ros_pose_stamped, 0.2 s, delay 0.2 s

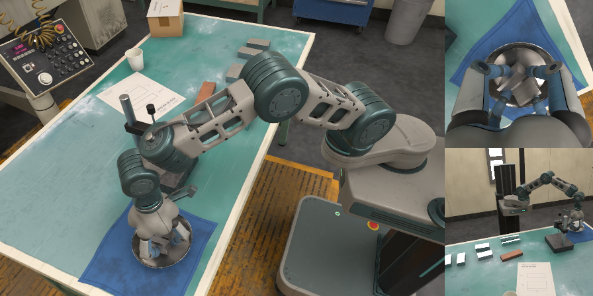R 535 425 796, 0 0 -100, -10 100 0, 53, tips 0 -35 157, 32 0 156, 0 37 157, -30 0 156. Camera 245 686 1511, 27 -61 -74, -92 -38 -3
pose: {position: {x: 0.5354, y: 0.4253, z: 0.7965}, orientation: {x: -0.048, y: 0.999, z: 0.001, w: 0.002}}
gripper: {position: 0.0530}
thumb: {thumb_x: 0.0000, thumb_y: -0.0353, thumb_z: 0.1566}
index: {index_x: 0.0320, index_y: 0.0000, index_z: 0.1563}
middle: {middle_x: 0.0000, middle_y: 0.0367, middle_z: 0.1572}
ring: {ring_x: -0.0304, ring_y: 0.0000, ring_z: 0.1560}

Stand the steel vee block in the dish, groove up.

pose: {position: {x: 0.5351, y: 0.4251, z: 0.7877}, orientation: {x: -0.048, y: 0.999, z: 0.001, w: 0.003}}
gripper: {position: 0.0380}
thumb: {thumb_x: 0.0000, thumb_y: -0.0154, thumb_z: 0.1486}
index: {index_x: 0.0070, index_y: 0.0010, index_z: 0.1443}
middle: {middle_x: 0.0000, middle_y: 0.0046, middle_z: 0.1422}
ring: {ring_x: -0.0064, ring_y: 0.0010, ring_z: 0.1450}
